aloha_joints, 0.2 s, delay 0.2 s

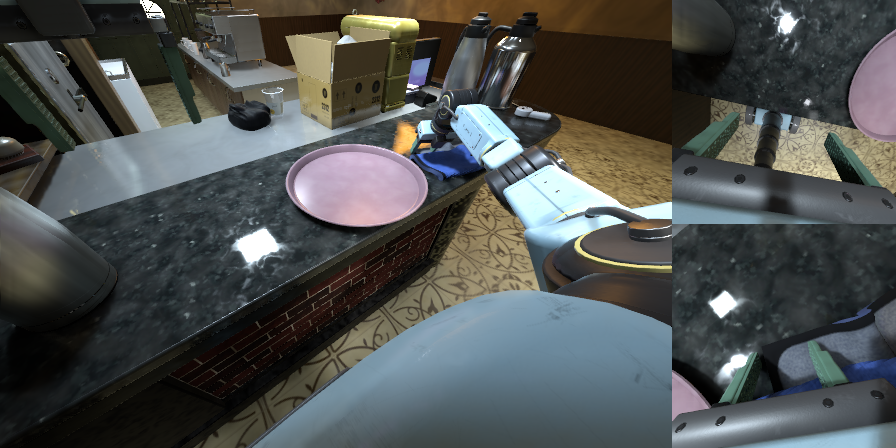R joints 48 58 -17 48 -131 69 2, 519 -715 1019, 45 -25 -86, -49 -87 0, 61. L joints 126 7 -97 73 -55 98 -113, 421 -10 1298, 0 0 -100, 0 -100 0, 110. Torso joints 363. Camera 87 -46 1397, 58 -40 -71, -57 -82 0
[2.200, 0.120, -1.697, 1.282, -0.958, 1.707, -1.977, 1.00, 0.841, 1.015, -0.304, 0.844, -2.278, 1.199, 0.042, 0.55, 0.363]

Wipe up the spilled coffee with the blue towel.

[2.200, 0.117, -1.698, 1.277, -0.959, 1.708, -1.978, 1.00, 0.845, 1.012, -0.304, 0.829, -2.274, 1.195, 0.033, 0.55, 0.363]
